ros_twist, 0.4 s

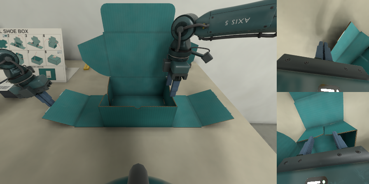R 468 -127 119, 1 1 -100, -100 1 -1, 60. L 467 382 38, 6 -22 -97, 23 -95 23, 3. Base. Head 0 39. Camera 114 0 383, 78 0 -63, 0 -100 0

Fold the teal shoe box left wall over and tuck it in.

right_twist: {linear: {x: 0.000, y: 0.000, z: 0.000}, angular: {x: 0.00, y: 0.00, z: 0.00}}
right_gripper: {position: 0.061}
left_twist: {linear: {x: -0.011, y: -0.024, z: 0.022}, angular: {x: -0.31, y: -0.07, z: 0.00}}
left_gripper: {position: 0.056}
cmd_vel: {linear: {x: 0.000, y: 0.000}, angular: {z: 0.000}}
head: {pan: 0.00, tilt: 0.00}
